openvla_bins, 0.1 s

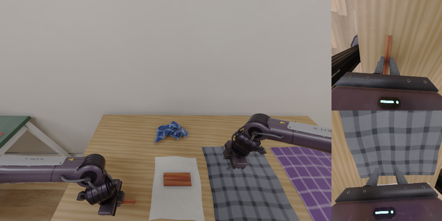R 305 258 613, 0 71 71, 0 71 -71, 44. L -208 396 542, 0 71 71, 1 -71 71, 15. Base. Head 0 45. Camera 1535, 0 -70 -71

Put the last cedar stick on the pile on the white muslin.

128 128 128 128 128 128 102 144 122 132 128 128 128 24 128 128 128 128 128
